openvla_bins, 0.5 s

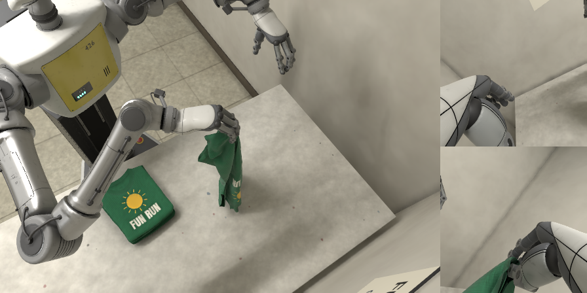R 26 -39 809, 65 38 66, 76 -27 -59, 0, tips 20 55 130, 26 66 137, 5 57 135, -11 54 132. L 151 -267 974, 6 59 80, -69 -55 46, 104, tips 9 10 133, 25 -112 135, 7 -113 135, -11 -113 131. Base. Camera 1165, 3 -46 -89

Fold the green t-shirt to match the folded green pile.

135 97 85 126 154 119 0 128 128 128 128 128 128 128 128 128 128 128 128 117 133 155 96 165 149 255 128 128 128 128 128 128 128 128 128 128 128 128 128 128 128
